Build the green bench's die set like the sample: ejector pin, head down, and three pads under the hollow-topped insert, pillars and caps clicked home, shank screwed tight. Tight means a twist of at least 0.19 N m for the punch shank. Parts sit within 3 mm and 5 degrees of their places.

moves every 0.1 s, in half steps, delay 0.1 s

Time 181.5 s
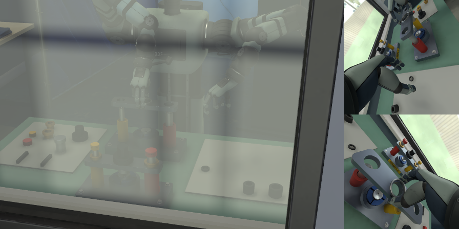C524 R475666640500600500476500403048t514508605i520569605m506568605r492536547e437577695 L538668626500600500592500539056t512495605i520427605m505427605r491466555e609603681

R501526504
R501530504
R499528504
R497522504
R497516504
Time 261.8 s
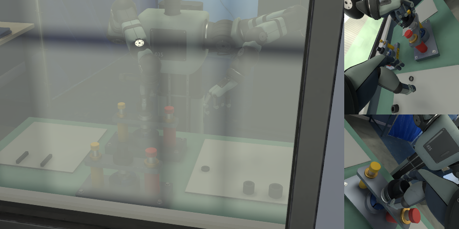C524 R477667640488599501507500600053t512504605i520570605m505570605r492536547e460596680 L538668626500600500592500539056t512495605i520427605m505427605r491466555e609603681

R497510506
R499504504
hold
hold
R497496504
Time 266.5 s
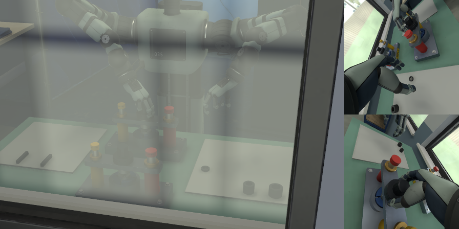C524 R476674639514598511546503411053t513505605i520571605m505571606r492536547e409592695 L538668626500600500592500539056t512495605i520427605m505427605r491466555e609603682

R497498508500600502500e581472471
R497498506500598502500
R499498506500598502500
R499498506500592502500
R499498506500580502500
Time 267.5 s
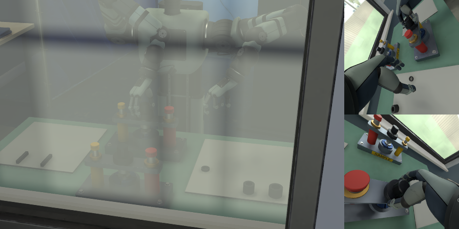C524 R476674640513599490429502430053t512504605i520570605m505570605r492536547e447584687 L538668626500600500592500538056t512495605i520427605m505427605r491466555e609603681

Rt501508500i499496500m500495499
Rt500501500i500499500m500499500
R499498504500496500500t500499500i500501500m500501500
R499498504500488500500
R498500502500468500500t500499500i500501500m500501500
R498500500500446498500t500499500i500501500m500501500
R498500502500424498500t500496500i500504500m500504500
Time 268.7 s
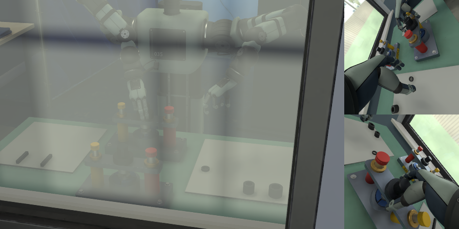C524 R476674640515599507527503404073t512496605i520581605m505581605r492535552e418583696 L538668627500600500592500538056t512495605i520427605m505427605r491466555e609603681

R502498498500386498500
R502498500500386498500
R504498503500386498500
R503498505500386498500
R501500506500388498500
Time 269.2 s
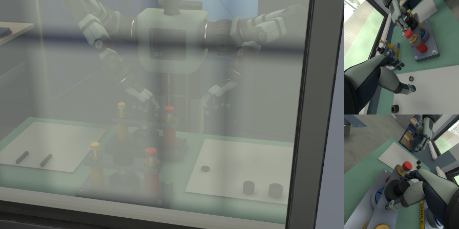C524 R477674639501599517597503477071t513497605i520581605m506581606r492534555e422592688 L538668626500600500592500539056t512495605i520427605m505427605r491466555e609603681

R501500506500388498500
R501498506500388498500
R501498508498388498500
R499500510498388500500
R497500510500388500500
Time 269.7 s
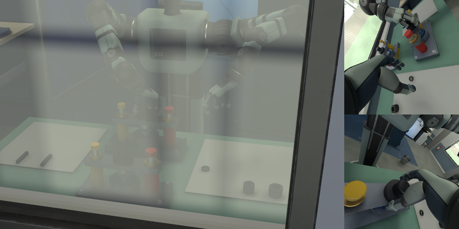C524 R477673640488599511576502565071t513497605i520581605m506581606r492534555e440598679 L538668626500600500592500539056t512495605i520427605m505427605r491466555e609603681

R497498508500402500500
R497498506500424500500
R495498503500454500500
hold
R497500504500498500500
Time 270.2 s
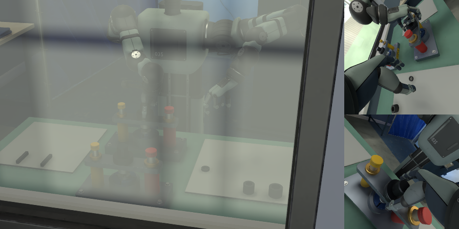C524 R477673640483599499506502600071t513497605i520581605m506581606r492534555e459601678 L539668626500600500592500538056t512495605i520427605m505427605r491466555e609603681

hold
hold
hold
Rt500501500i500497500m500498500
R497498504t500504500i500495500m500496500
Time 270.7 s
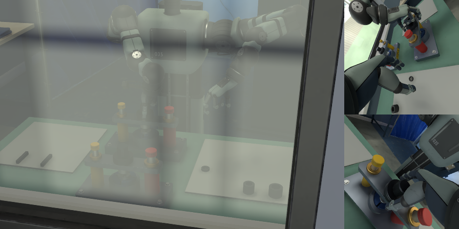C524 R477673640483599499506502600071t513497605i520580605m506581606r492534555e459601678 L538668626500600500592500539056t512495605i520427605m505427605r491466555e609603681

Ri500495500m500496500
Rt500503500i500495500m500496500
Rt500503500i500495500m500495500
Rt500503500i500495500m500495500
Rt500498500i500495500m500495500
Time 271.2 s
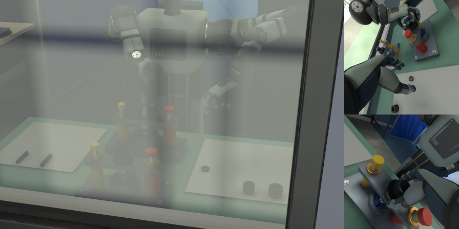C524 R477673640483599499506502600059t513502605i520573605m506574606r492534555e459601678 L538668626500600500592500539056t512495605i520427605m505427605r491466555e609603681

Ri500495500m500495500
Ri500499500m500495500
Rt500499500i500501500m500498500
Rt500505500i500498500m500498499
Rt500511501i500494500m500495499r500500498
Rt501516500i499492499m500492498
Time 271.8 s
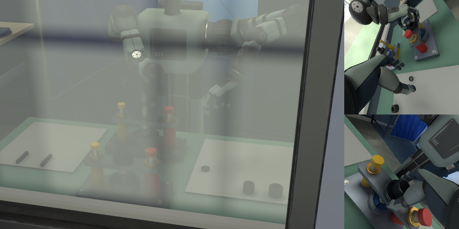C524 R477673640483599499506502600055t512503605i520569605m506570605r492534554e459601678 L538668626500600500592500539056t512495605i520427605m505427605r491466555e609603681

Rt501514500r500500497
R498500502500508500500i499491499m500491498
R498500502500530500500r500500498
R500498502500558500500r500500498
R500500500500586500500t501514500r500500498
R498500500500606502500
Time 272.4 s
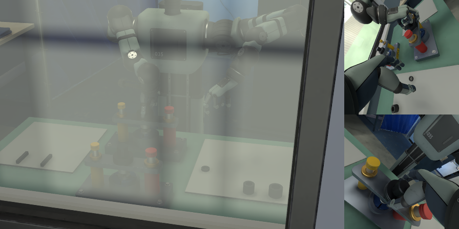C524 R477673640483599502528502596054t512503605i520569605m506569605r492534551e454601677 L539668626500600500592500538056t512495605i520427605m505427605r491466555e609603681

R498498500500614502500i499492500m499493499r500500498
R498498500500614500500
R496498499500614500500e400476536
R496500501500614500500t503514500r500501499
R494500501500614502500
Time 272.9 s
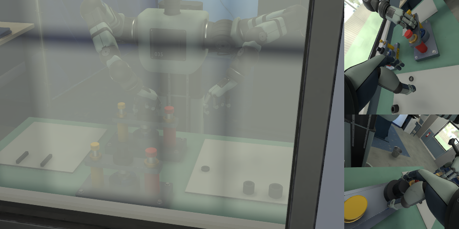C524 R477674640495599516599502515054t511503605i520568606m505569605r492534548e424593685 L538668626500600500592500538056t512495605i520427605m505427605r491466555e609603681

R493500503500614502500
R493500505500614502500
R493500505500614500500i499492499m500492499r499501499
R493500507500614500500
R495500509502612502500
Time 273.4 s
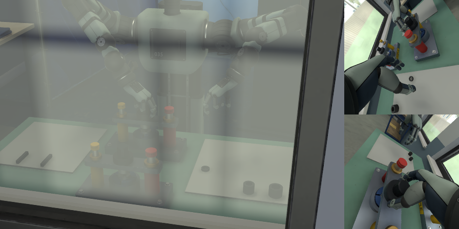C524 R477674639511599513569502428054t512503605i520569606m505570605r492535548e415587695 L538668626500600500592500539056t512495605i520427605m505427605r491466555e609603681

R495500509502606502500e564470491
R497500510500600502500e585474482
R497502508502600502500e616476478
R499502508502602502500e632484479
R499502508502592502500
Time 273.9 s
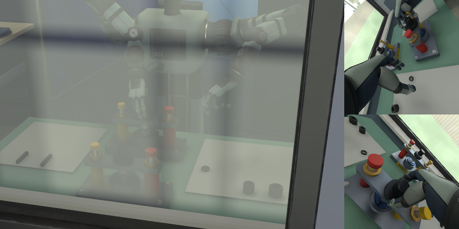C524 R476674639517598499478503403054t513503605i520569605m505570605r491536547e433579694 L538668626500600500592500539056t512495605i520427605m505427605r491466555e609603681

R499502506502576502500e585514482
R499502506500548500500
R499500506500520500500
hold
Rt500513500r500501500
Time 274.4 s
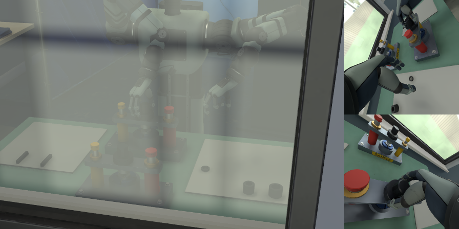C524 R476674640513598489429502430054t513503605i520569605m505569605r491536547e452580691 L538668626500600500592500538056t512495605i520427605m505427605r491466555e609603681

Rt499512500m500493499
Rt500505500i500497500m500497499
Rt501500500i500501500m500500501r500499500
R499498504502496500500t500499500m500501500
R500498502502492500500
R500500502500476498500t500499500i500501500m500500499e470502498
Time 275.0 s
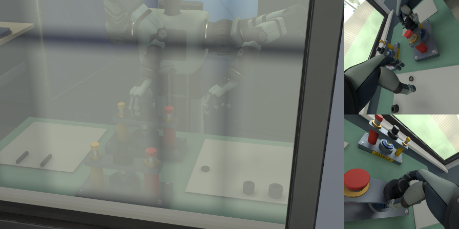C524 R476674640513599490430502428057t514502605i520571605m505571606r491536547e452580691 L538668626500600500592500538056t512495605i520427605m505427605r491466555e609603681

R500502502500454498500t500498500i500502500m500502500
R500500502500430498500t500494500i500506500m500506500r500500501
R498500502500410500500t499494500i500510500m500511500r500499504
R498500502498400498500i500508500e411494530
R500500500498394498500t499500500i500503500m500504500r501499505e435490531
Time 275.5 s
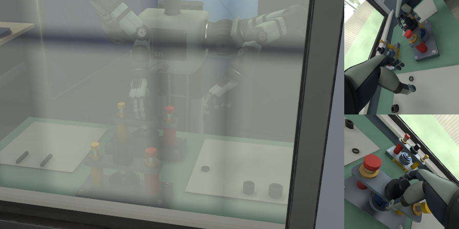C524 R476675640516599500482503402072t513495605i520580605m505580606r491535549e435579693 L538668626500600500592500539056t512495605i520427605m505427605r491466555e609603681

R504496501498392498500r501499505
R504496499500390498500t500502500
R500498498500386498500m500499500
R500498500500386498500
R502498502500386498500
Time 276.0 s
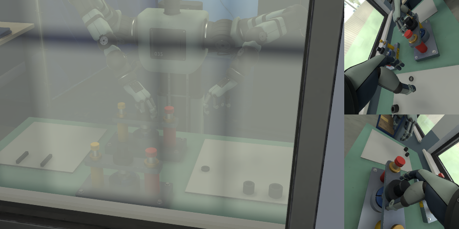C524 R477674640507599515581503442072t513497605i520581605m505581606r492534555e419585693 L538668626500600500592500539056t512495605i520427605m505427605r491466555e609603681

R503498505498386498500
R503498505498388498500
R503498507500388500500
R501500506500388500500
R499500508500388498500
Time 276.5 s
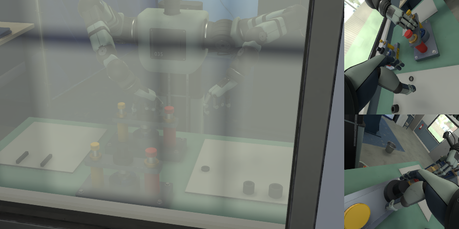C524 R477674640492599514594503533072t513497605i520581605m505581606r492534555e431593683 L538668626500600500592500539056t512495605i520427605m505427605r491466555e609603681

R499498508500388498500
R497498508500388500500
R497500508500398500500
R497500508500416500500
R497498506500444500500
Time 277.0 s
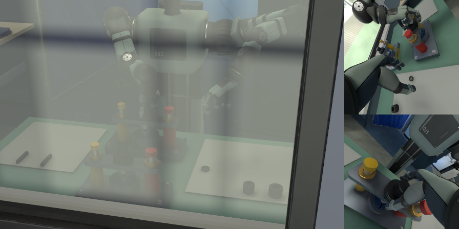C524 R477674640483599501517502599072t513497605i520581605m505581606r492534555e456603677 L539668626500600500592500539056t512495605i520427605m505427605r491466555e609603681

R497498504500476500500
R495500503500494500500
hold
hold
R501498504t500501500i500497500m500498500
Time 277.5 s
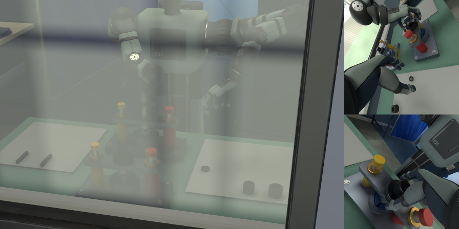C524 R476674640483599499505502600072t513497605i520581605m505581606r492534555e458603677 L538668626500600500592500538056t512495605i520427605m505427605r491466555e609603681

Rt500503500i500496500m500496500
Ri500496500m500496500
Rt500503500i500496500m500496500
Rt500503500i500496500m500495500
Ri500495500m500495500
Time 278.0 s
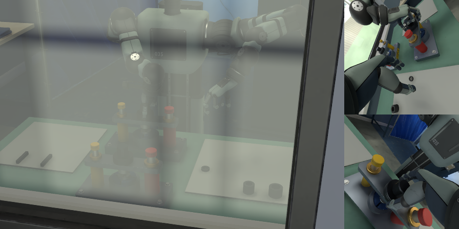C524 R477674640483599499505502600062t513501605i520575605m505575606r492534555e458603677 L538668626500600500592500539056t512495605i520427605m505427605r491466555e609603681

Rt500500499i500495500m500495500
Rt500498500i500495500m501495500
Ri500495500m501495500
Rt500501500i500500499m500500499
Rt500508500i500498500m500498499
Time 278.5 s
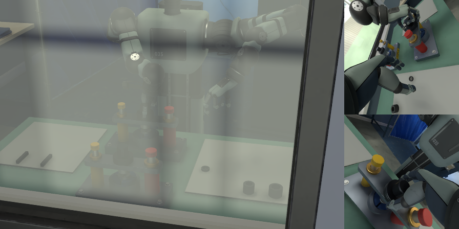C524 R477674641483599499505502600058t513500605i520569605m506570606r492534555e458603677 L538668626500600500592500538056t512495605i520427605m505427605r491466555e609603681

Rt500514500i499496500m500495499r500500498
Rt501516500i499492500m500492499
Rr500500497
R497498504498512500500t501515499i499491499m500491498
R498500502500536500500r500500498
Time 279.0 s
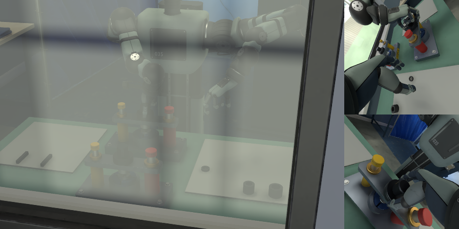C524 R477674640483599499509502600054t512503605i520569605m505569605r492534552e458603677 L538668626500600500592500538056t512495605i520427605m505427605r491466555e609603681

R500500502500566500500m500492499r500500498
R498498500500592500500t502516500r500500498
R498498500500608502500
R498498500500612502500r500500498
R498500500500614502500
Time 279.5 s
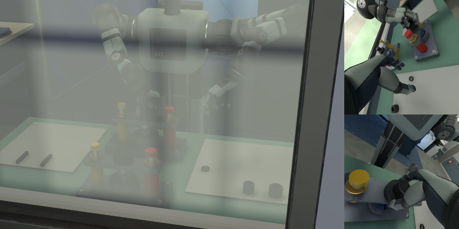C524 R477674640487599511573503568054t511503604i520569605m505569605r492534550e444600678 L538668626500600500592500539056t512495605i520427605m505427605r491466555e609603681

R496500501500614500500e413464540
R496498501500614500500t503516500r500501499
R493500503500614502500
R493500503500614502500
R495500505500614502500
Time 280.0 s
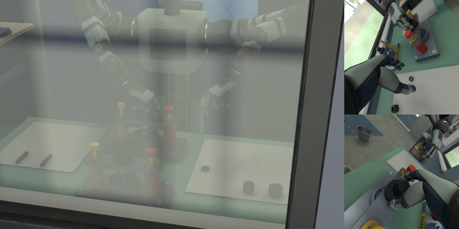C524 R477674639505599516591502459054t511503605i520569605m505569605r492535548e421587691 L538668626500600500592500538056t512495605i520427605m505427605r491466555e609603682

R495500507500614502500t504516500r499501499
R493500507502614502500e517466523
R495502509502612502500
R497500510500604502500
R497500510500600502500
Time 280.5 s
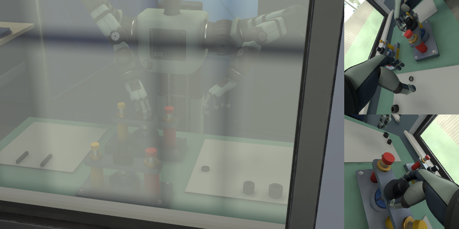C524 R476674639516599504511502401054t512504605i520570605m505570605r491536547e429577697 L538668626500600500592500538056t512495605i520427605m505427605r491466555e609603681

R499502508502602502500
R499502508502602502500
R499502506500588500500
R499502506500570500500
R499502506502542500500
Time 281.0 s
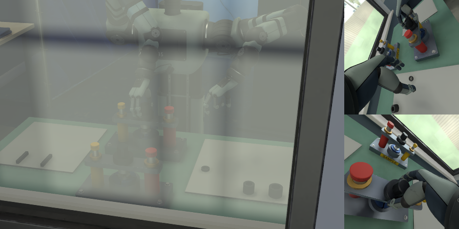C524 R476674640514598490434502425054t513504605i520570605m505570605r491536547e456575696 L539668626500600500592500538056t512495605i520427605m505427605r491466555e609603681

R499502504502516500500
hold
hold
Rt501512500i500493500m499493499
R499500504t500505500i500497500m500497500
R499500504500496500500t500499500i499500500m501500500
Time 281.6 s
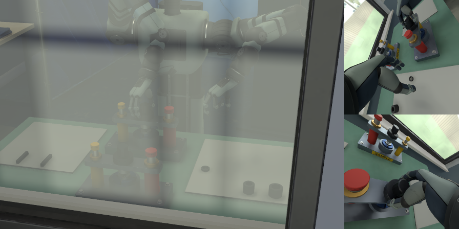C524 R476674640513599490429502430054t513503605i520570605m505570605r491536547e458576695 L538668626500600500592500538056t512495605i520427605m505427605r491466555e609603681

R500500502500490500500i500501500m500501500
R500500502500470500500t500499500i500501500m500501500
R500500500500446498500t500499500i500501500m500501500
R500500502500422498500t500498500i500502500m500502500
R498498502500406498500t500494500i500507500m500508500r500499502
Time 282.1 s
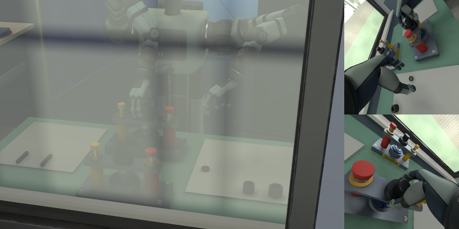C524 R476674639516599496461503408060t513501605i520573605m505573605r491536547e447574696 L539668626500600500592500539056t512495605i520427605m505427605r491466555e609603681

R498498502500398498500i500510500m500511500r500499504e370520501
R500498500500398500500m500508500r501498505
R502498500498396500500t499500500i500502500m500502500r501499505
R504498499498390498500t499502500r500500504
R504498501500386498500r500500503
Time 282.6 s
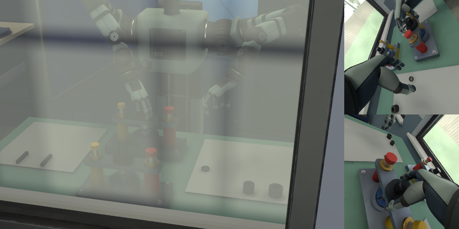C524 R477674640512599511554503416073t513497605i520582605m505582606r492534553e421582696 L538668626500600500592500539056t512495605i520427605m505427605r491466555e609603681

R502498500500386498500
R502500502500386498500r500500501
R503500505500388498500
R503498505498388498500
R501498506498386498500
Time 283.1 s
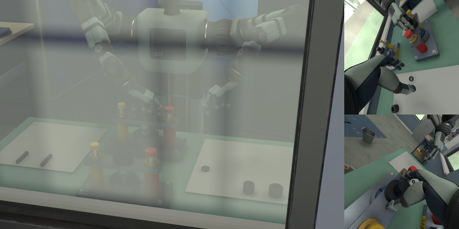C524 R477674640499599517600502495071t512498605i520581605m505582606r492534555e424590688 L538668626500600500592500539056t512495605i520427605m505427605r491466555e609603681

R501500508500388500500
R501500508500388500500
R499498508500388500500
R497498508500388500500
R497500508500402500500
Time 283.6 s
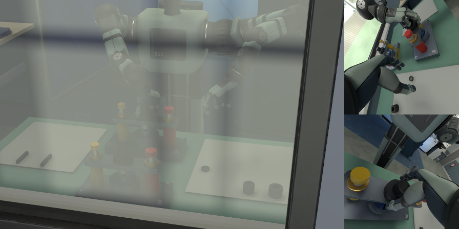C524 R477674640484599505544503590071t512498605i520581605m505582606r492534555e450602677 L538668626500600500592500539056t512495605i520427605m505427605r491466555e609603681

R497500508500422500500
R495498505500450500500
R495498503500480500500
hold
hold
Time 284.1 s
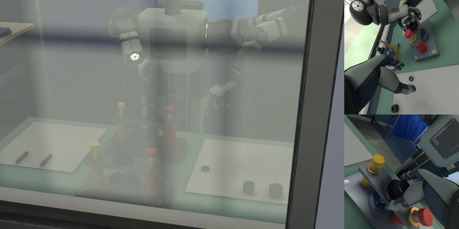C524 R477674640483599499505502600071t512498605i520581605m505582606r492534555e458603677 L538668626500600500592500538056t512495605i520427605m505427605r491466555e609603681

Rt500499500i500499500
Rt500503500i500496500m500497500
Rt500504500i500494500m500496500
Ri500494500m500496500
Rt500503500i500494500m500496500
Rt500503500i500494500m500495500
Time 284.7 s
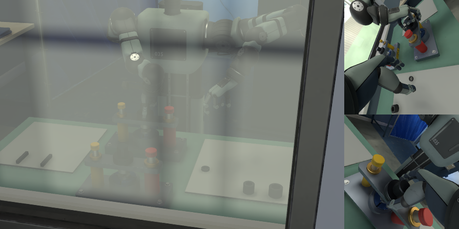C524 R477674640483599499506502600063t512501605i520575605m505578606r492534555e458603677 L538668626500600500592500539056t512495605i520427605m505427605r491466555e609603681

Rt500503500i500495500m500495500
Rt500498500i500495500m500495500
Ri500499500m500495500
Rm500495500
Ri500501500m500498500
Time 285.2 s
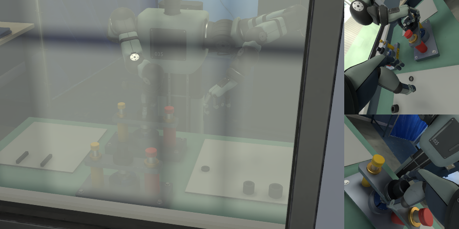C524 R477674640483599499506502600058t512500605i520570605m505571606r492534555e458603677 L538668626500600500592500539056t512495605i520427605m505427605r491466555e609603681

Rt501505500i500497500m500498499
Rt501512501i499494500m500495499r500500498
Rt501516500i499491499m500492498
Rt500514500r500500497
R500498502500516500500i499491499m500491498
R500498502500542500500t500514500r500500498
R500500502500570500500r500500498
R500500500500596500500m500492499r500500498
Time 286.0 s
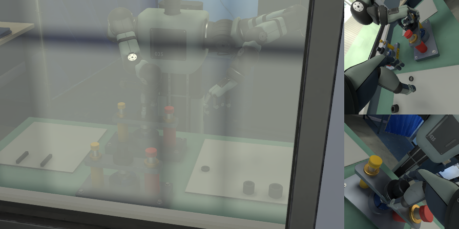C524 R477674640483599502527502596054t512503605i520569605m505569605r492534551e452602676 L538668626500600500592500538056t512495605i520427605m505427605r491466555e609603681

R500498500500610500500
R498498500500612500500i499492500r500501498
R498500500500612502500
R496500499502612502500e413466542
R496500499500614500500r500501498
